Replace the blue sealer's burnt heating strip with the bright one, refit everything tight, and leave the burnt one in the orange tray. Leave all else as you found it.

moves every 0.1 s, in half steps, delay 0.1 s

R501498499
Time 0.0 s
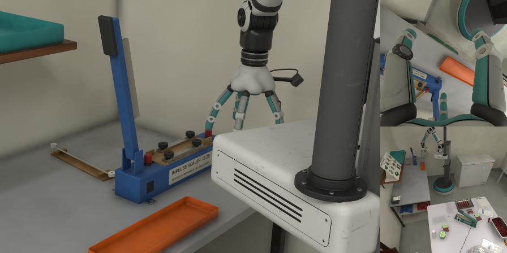C520 R539622588500600500415500447158t500410647i585472647m553573647r447573647l415472647e557483524

B502497502
B507490508
B515480516
B522469523
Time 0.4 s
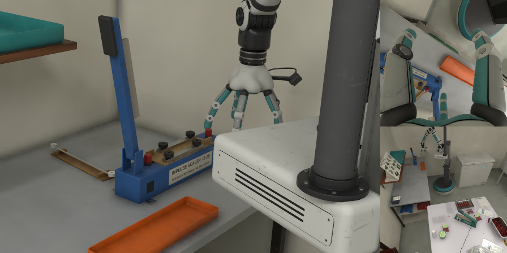C520 R538622590500600500416500446158t500410647i585472647m553573647r447573647l415472647e558483525

B529461529
B534455534
B537451538
B539448540
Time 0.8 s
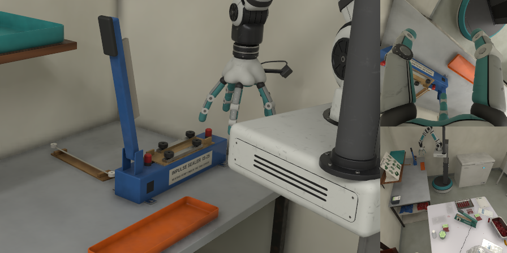C520 R534622607500600500421500438158t500410647i585472647m553573647r447573647l415472647e560483542

B539448540
B538451538
B535455535
B530460531
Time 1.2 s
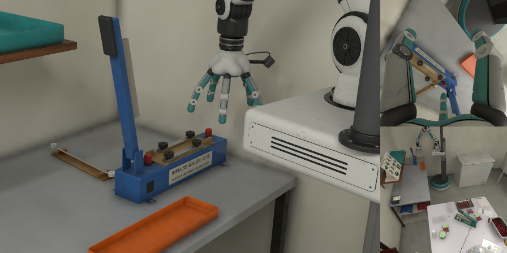C520 R527622627500600500429500430158t500410647i585472647m553573647r447573647l415472647e560483565

R501498496 B524467526
B517476519
B510486511
hold
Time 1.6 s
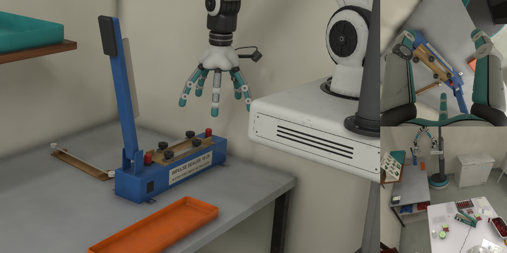C520 R522622638500600500434500425158t500410647i585472647m553573647r447573647l415472647e559483580

hold
hold
hold
hold
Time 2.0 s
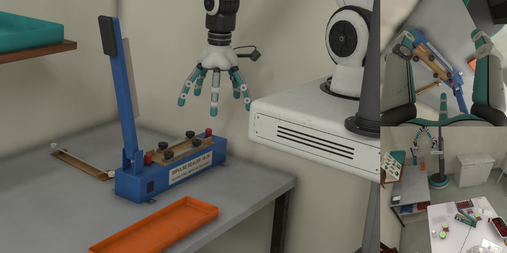C520 R522622637500600500434500425158t500410647i585472647m553573647r447573647l415472647e559483581

hold
hold
hold
hold
hold
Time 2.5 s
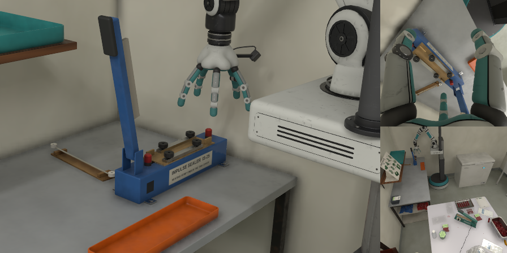C520 R522622638500600500434500425158t500410647i585472647m553573647r447573647l415472647e558483581

Re504506496
Re505510491
R501496499e508512488
Re509514487
Re510518485
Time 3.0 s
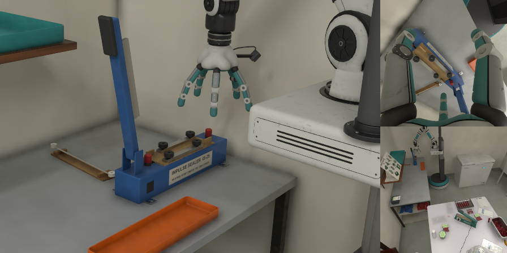C520 R522622638500600500434500425158t500410647i585472647m553573647r447573647l415472647e559485580

R503498500e512522484
Re513524482
Re513526479
Re513528479
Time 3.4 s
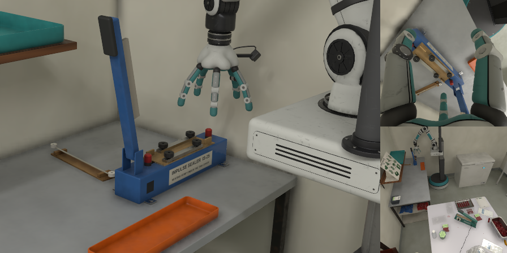C520 R522622638500600500434500425158t500410647i585472647m553573647r447573647l415472647e562489576

Re513530479
Re513530479
Re513532479
Re513532479
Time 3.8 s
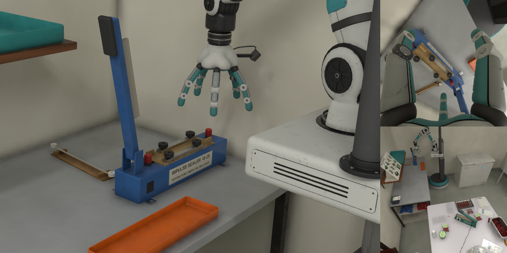C520 R522622638500600500434500425158t500410647i585472647m553573647r447573647l415472647e565495571

Re512534481
Re512534481
Re512534481
Re510534482
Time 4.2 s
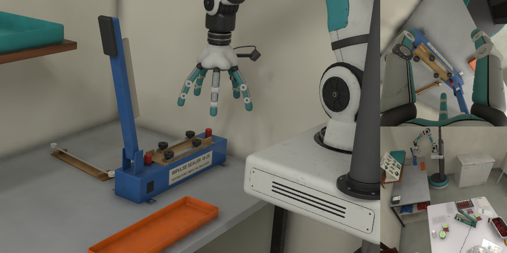C520 R522622638500600500434500425158t500410647i585472647m553573647r447573647l415472647e568503567

Re510534485
Re509530487
Re506526490
Re505522491
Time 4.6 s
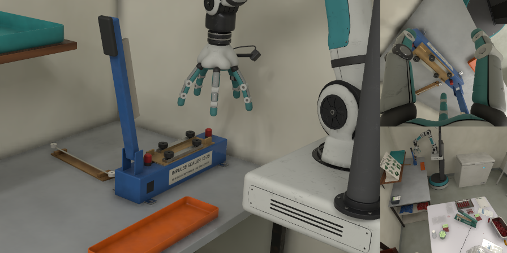C520 R522622638500600500434500425158t500410647i585472647m553573647r447573647l415472647e570509563

R503500500e504518493
Re503514497
hold
R501500499
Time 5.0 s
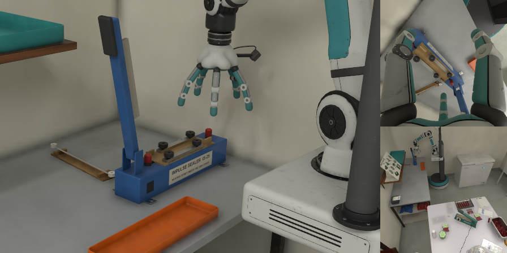C520 R522622638500600500434500425158t500410647i585472647m553573647r447573647l415472647e571513562

hold
hold
hold
R500504503500530500500t500503500i497501500m498498500r502498500l503501500
R498506506500562500500t500506500i494502500m496495500r504495500l506502500
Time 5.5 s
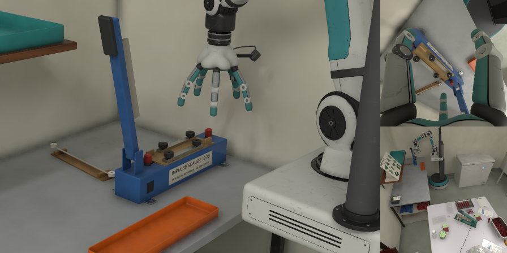C520 R522622638500600500434500425158t500410647i585472647m553573647r447573647l415472647e571513562

R498508506500576500500t500509500i492503500m495493500r505493500l508503500
R498508506500576500500t500510500i491503500m494492500r506492500l509503500
R498508506500574500500t500509500i490503500m494492500r506492500l510503500
R498508506501574501500t500507500i490503500m494491500r506491500l510503500
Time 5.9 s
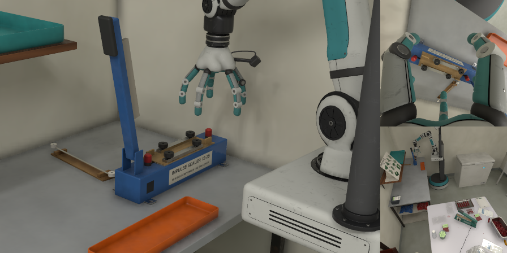C520 R521624639501600500406500466145t500420647i577475647m547565647r453565647l423475647e570514564

R498508506501576501500t500505500i490503500m494491500r506491500l510503500
R498508506500576500500t500505500i490503500m494491500r506491500l510503500
R498506506500574500500t500506500i490503500m494491500r506491500l510503500
R498506506500574500500t500507500i490504500m494491500r507491500l510504500
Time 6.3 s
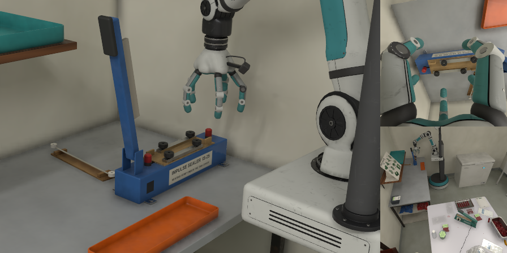C520 R520626640500600500402500521122t500428647i565479647m540555647r460555647l436479647e569515565

R498508506500576500500t500508500i489504500m493491500r507491500l511504500
R498508506500576500500t500509500i489504500m493491500r507491500l511504500
R498508506501574501500t500509500i489503500m493491500r507491500l511503500
R498506506501574501500t500509500i489503500m493491500r507491500l511503500
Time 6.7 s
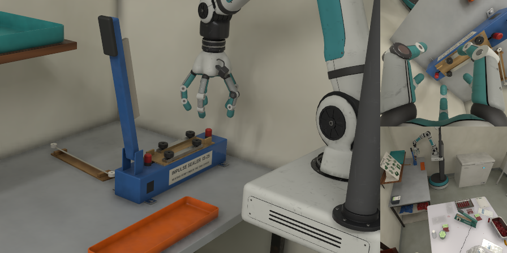C520 R519628642501600500428501570098t500438647i552483647m532544647r468544647l448483647e567516568

R498506506500576500500t500508500i489503500m493490500r507490500l511504500
R498508506500576500500t500509500i489504500m493490500r507490500l511504500
R498508506500574500500t500510500i488504500m493490500r507490500l511504500
R498506506501574501500t500511500i488504500m493490500r507490500l512504500
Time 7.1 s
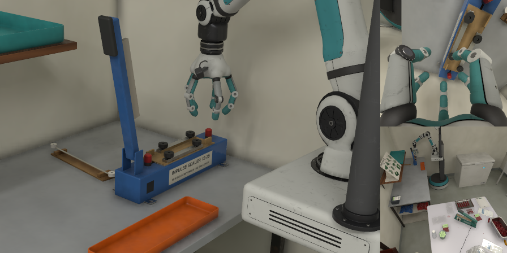C520 R518630643501600500476500597073t500448647i539487647m524533647r476533647l461487647e566517569

R498506506501576501500t500511499i489504499m493491499l512504499
R498508506500576500500t500511499i494502499m496495499r504495499l506502499
R498508506500576500500t500511500i496501500m497496500r503496500l505501500
R498508506500574500500t500512500m499498500
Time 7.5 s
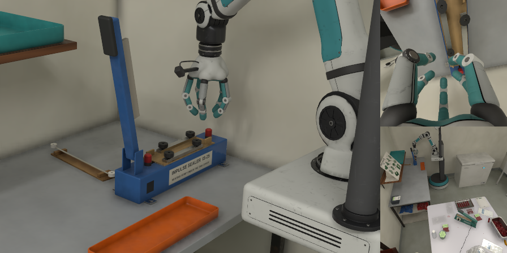C520 R517631645501600500532500595048t500462646i527491647m516523647r483524647l473491647e565518571

R498506506501574501500t500503499i493502498m496494498r505494498l507502498
R496506507501576501500t500514493i477507488m487481488r514481488l522507488
R498508506500576500500t500502500i500501500m500501500r499500500l499500500
R498508506500576500500t500505499i496502498m498497498r502497498l504501498
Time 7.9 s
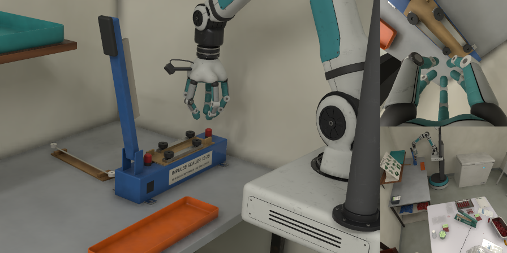C520 R515633646500600500577499564028t500473645i519494644m511516644r489516644l482494644e563519573

R498508506500574500500t500510496i491503494m494492494r506492494l510503494
R498506506501574501500t500498502i507497503m505506503r495506503l493498503
R498508506501576501500
R498508506500576500500i513496506m508511506r492511506
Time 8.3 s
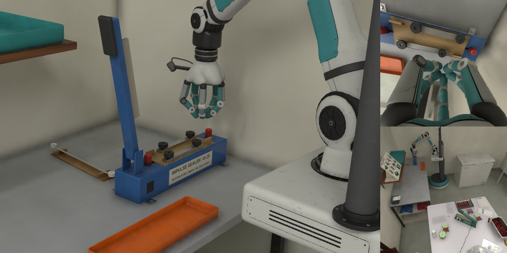C520 R514635648501600500599499513012t500482642i512496640m507510640r493510641l489496640e562520575

R498508506500576500500
R496506507500574500500
R498506506501574501500
R498506506501570501500
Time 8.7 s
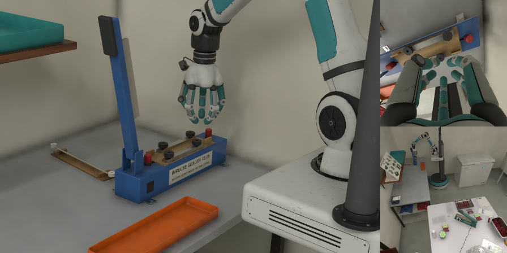C520 R513637649501600500591499459035t500474647i524492646m515521646r485520647l476492646e561521577

R500504503500544500500l499500500
R501500501500516500500
hold
R501498499
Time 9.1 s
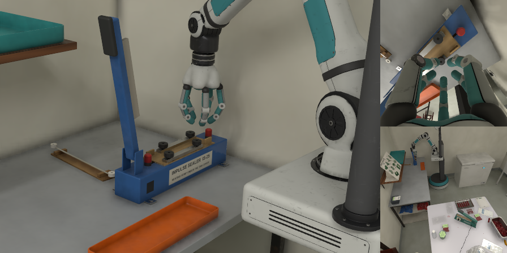C520 R513639650500600500572500431036t500474647i524492646m515521646r485521647l475492646e560522578

hold
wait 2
R503496497
hold
hold
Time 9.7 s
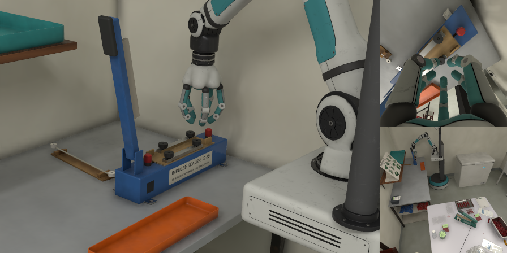C520 R513638650500600500572500431036t500474647i524492646m515521646r485521647l475492646e560522578

R503500500
hold
R498508496
R492522488
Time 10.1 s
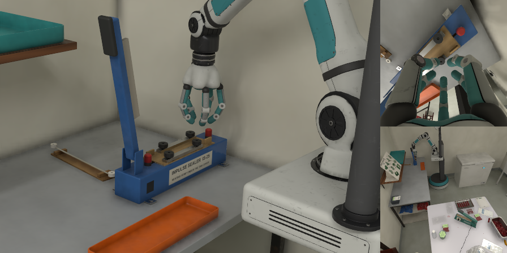C520 R513638650500600500572500431036t500474647i524492646m515521646r485521647l475492646e560522578

R492540485
R495554490
R498554496499502501500t500504500i497501500m498498500r502497500l503501500
R500544497t500507500i494502500m496495500r504494500l506502500
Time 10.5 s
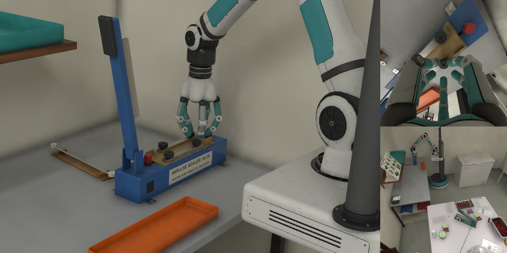C520 R511648648500600500572500431035t500474647i524492646m515521646r485521647l475492646e558524580

R501528499t500505500i491503500m494492500r503496500l509503500
R503512497t500505500i496502500m497496500r503496500l505501500
R503502500t500505500i500501500m497496500r503496500l505502500
Rt500504498i495502497m497496497r503496497l504501497
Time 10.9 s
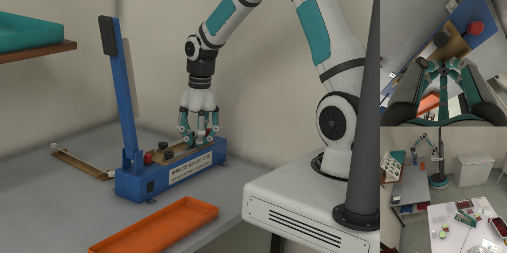C520 R511653648500600500572500430023t500480647i519493647m511516647r488516647l482494647e556526583

R501500499500476500500t500508495i487505493m493489493r507490493l511504493
R501500499500434500500t500513492i481507489m489484488r511485488l517505489
R501498499500406500500t500510494i486505492m492488492r509489492l511504493
R501496499500396500500i485505491m492486491r510489492l512504493
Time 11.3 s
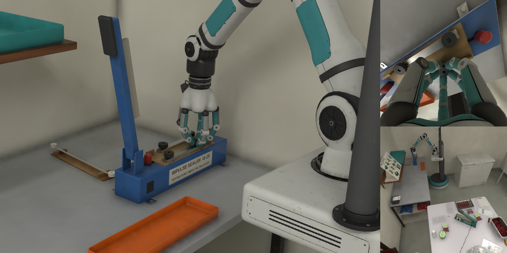C520 R511654648500600499590500456020t500482646i517494646m510515646r489514646l485495645e556526583

R501496499500394500500t500512493i483506489m491484489r512487490l514505491
R501496499500394500500t500513493i481506488m490483488r513485489l516506490
R501496499501394501500
R500496500501394501500i481506489
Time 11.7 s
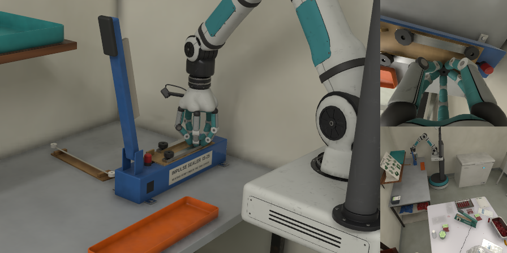C520 R511654647501600500595499531020t500482646i517494646m510515646r489514646l484495645e556526583

R500496500500394500500m490482488
R500496500500394500500
R500496500500394500500
R500496500500396500500
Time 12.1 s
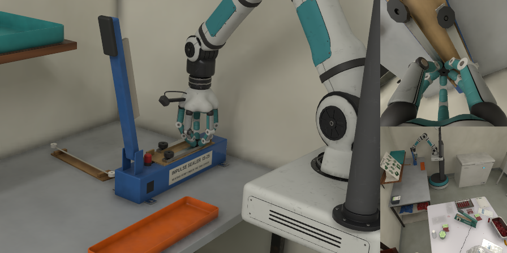C520 R511653648500600500545500589020t500482646i517494646m510515646r489514646l484495645e556526583

R499496499500396500500
R499496499500394500500
R499496499500394500500i483507489r514485488l517505490
R500496497500394500500
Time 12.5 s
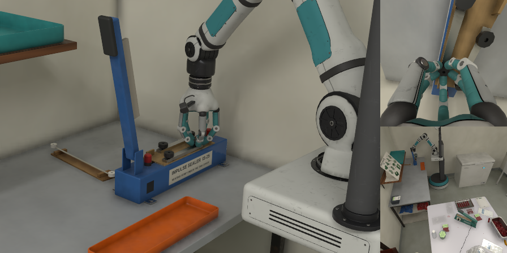C520 R512653648500600500469500595019t500482646i516494645m510515646r489514646l484495645e556526583

R500496497500394500500
R500496497500394500500
R500496497500394500500
R500496497500394500500
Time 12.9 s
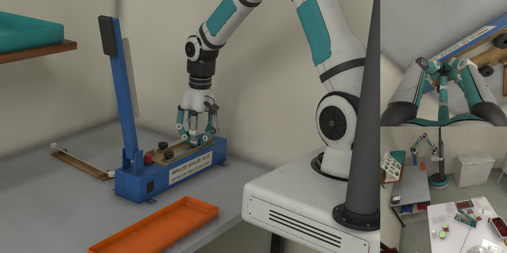C520 R511653648500600501411500546019t500482646i516494645m510515646r489514646l484495645e556526583

R500496497500394500500
R500496497500396500500
R500496497500396500500m491483489
R500496497500394500500
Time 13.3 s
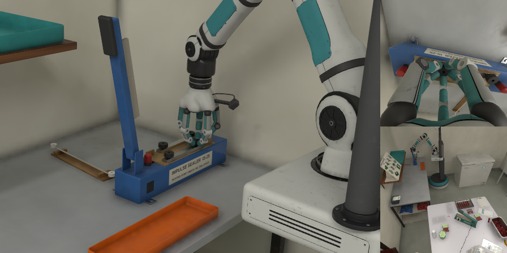C520 R511653648500600500404500471019t500482646i517494646m510515646r489514646l484495645e556526583

R500496497500394500500
R500496497500394500500
R501496496500394500500
R501496496500394500500t500511494i486507492m493486491r511488491l513504492
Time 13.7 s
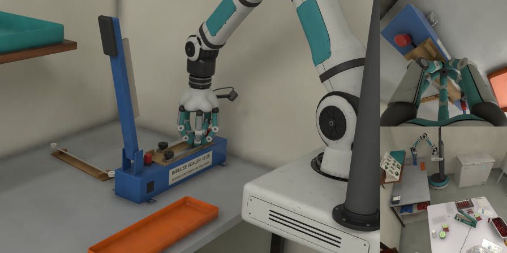C520 R511653648500600500453500412019t500482646i517493646m510514646r489514646l484495645e556526583

R503496497500394500500t500504498i494503497m497495497r504495497l505502497
R501496499500396500500t500499500i500501500m500501500r499500500l499500500
R501498499500422500500i500500499r500501500
R501498499500464500500i500500499r500501500l499500500
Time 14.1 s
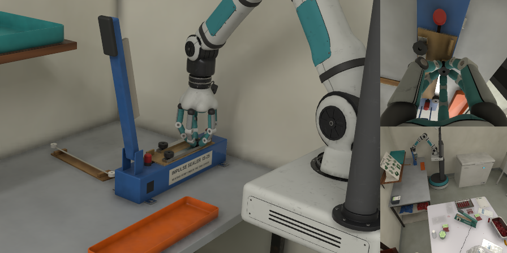C520 R511653648500600500527500404022t500480646i518494646m511516646r488515646l483494646e556526583

Rt500500499i500499499m501500499
R501498499500500500500t500498500i502499500m502501500r499502500l498500500
Rt500494500i505498500m504504500r497505500l495498500
R501498499500520500500t500494500i505498500m504504500l494498500
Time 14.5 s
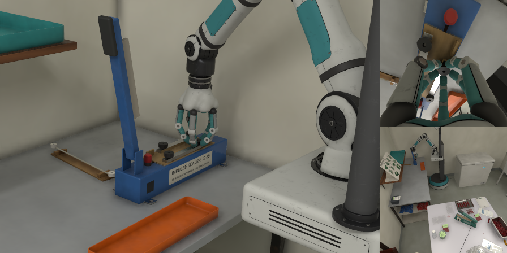C520 R511653648500600500535500406025t500478646i520493646m512517646r488516646l482494646e556526583

R503498500500560500500t500497500i504499500
R503498500500592500500i502500501m501502501l497499501
R503498500500604500500r499501500
R501498499500606500500
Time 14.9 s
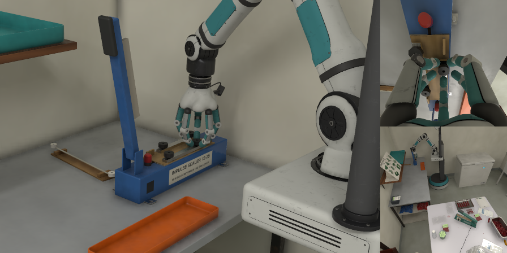C520 R511653648500600500487500401035t500474646i525491646m515521646r485520646l476492646e556526583

R501498499500606500500l499500500
R501498499500604500500
R503500500500604500500
R503500500500606500500
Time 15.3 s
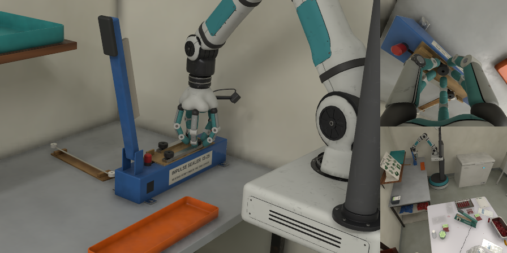C520 R511653647500600500421500438035t500474646i525492647m515521647r485521646l475492646e556526583

R501498499500606500500
R501498499500606500500
R501498499500606500500
R503498500500606500500
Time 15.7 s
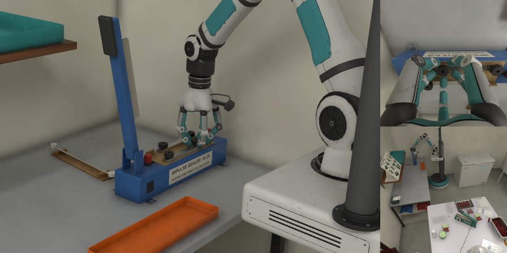C520 R511653647500600500401500512035t500474646i525492647m515521647r485521646l475492646e556526583

R501498501500606500500
R501498501500604500500
R501498499500604500500
R501498499501606501500
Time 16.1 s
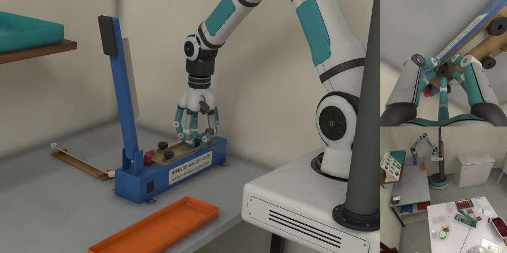C520 R511653648501600500438501578035t500474646i525492647m515521647r485521646l475492646e556526583

R501498499501606501500
R503498500500606500500
R503498500499606501500
R503500500500606500500i499501500m499499500
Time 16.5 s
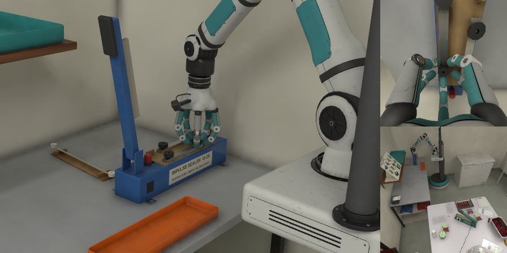C520 R511653648501600500511500599035t500474646i525492647m515521647r485521646l475492646e556526583

R501498499500604500500t500504500i496502500m497496500r502497500l503501500
R501498499500604500500t500507500i492503500m497495500r504495500l507502500
R501498499500606500500t500509500i495502499m497495499r506492500l510503500
R503498500500606500500t500504500i494502499m497495499r503496500l505502500
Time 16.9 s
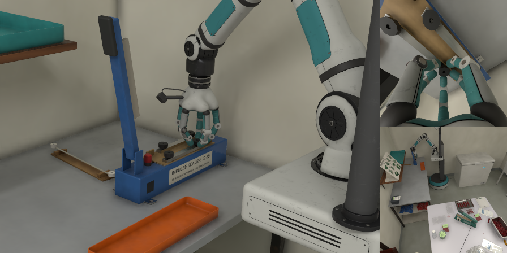C520 R511653647501600500578500563027t500479646i520494647m513518647r487518647l479493647e556526583

R503498500501586501500t500504500i495501500m499499500r503496500l505502500
R501498499501510501500t500503498i494502497m495495497r503495497l505502497
R501500499500436500500t500509494i487504492m490489492r508489492l512504492
R501500499500400500500t500514491i480506487m486482487r512483487l519507487
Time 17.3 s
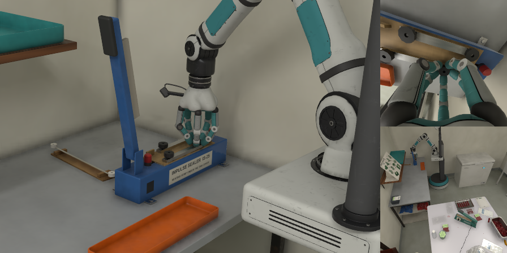C520 R511653648500600500593500535022t500482647i518495647m512516647r489515647l483494647e556526583

R501498499500394500500r513484487
R501496499500394500500m488483488l517508489
R501496499500394500500i481504489l517509489
R501496499500394500500i481503489
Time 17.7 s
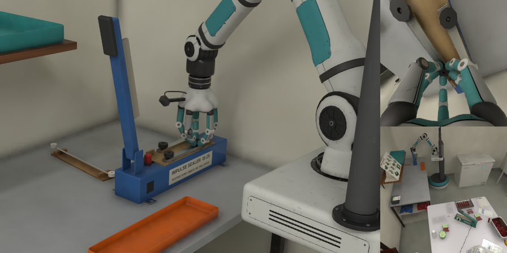C520 R511653648500600500542500591019t500484645i517496646m511515646r488514646l484493646e556526583

R501496499500394500500
R500496500500394500500
R500496500500394500500r514485488l517510489
R500496500500394500500
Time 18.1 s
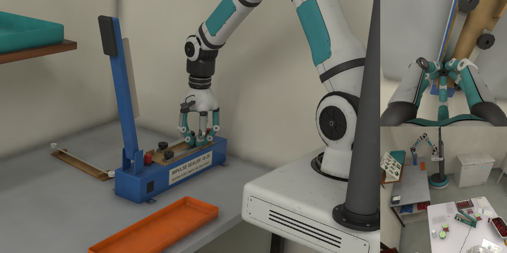C520 R511653648500600500466500594019t500483645i516496646m511515646r488514646l484493646e556526583

R500496500500394500500
R500496500500396500500
R499496499500396500500
R499496499500394500500t500512493i481502488r514486488l516511488
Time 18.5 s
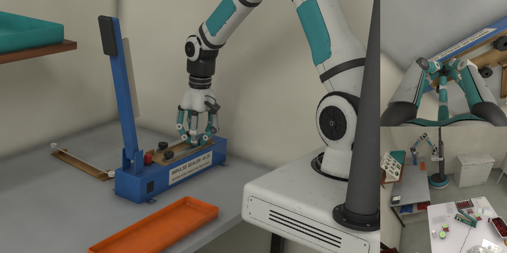C520 R512653648500600500410500543019t500483645i516496646m511515646r489514646l484493646e556526583

R499496499500394500500
R499496499500394500500
R500496497500394500500
R500496497500394500500
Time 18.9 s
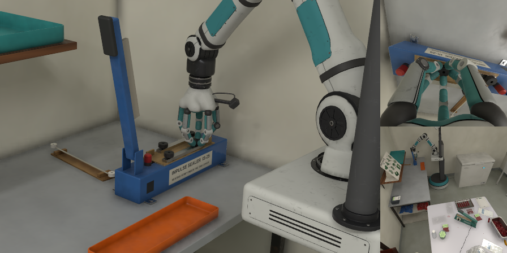C520 R511653648500600500406500467019t500483645i516494645m512514646r489514646l484494645e556526583

R500496497499394501500
R500496497499394501500
R500496497500394500500
R500496497501394501500t500509496i486503493m491489493r509490493l512508493
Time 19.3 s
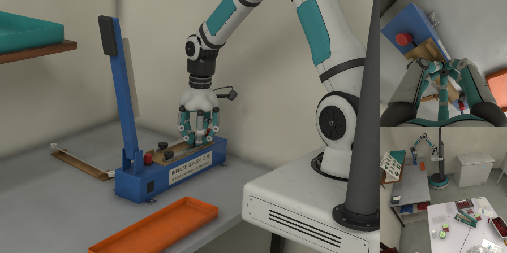C520 R511653648500600500457500410019t500483645i516494645m512514646r489514646l484494645e556526583

R500496497501394501500t500503499i496501498m497497498r503497498l503502498
R500496497500398500500t500499500i500500499m500501500r499500500l499500500
R500498497500430500500i500500499r499500500
R501498499500470500500t500499499i500500499m500500499r500501499
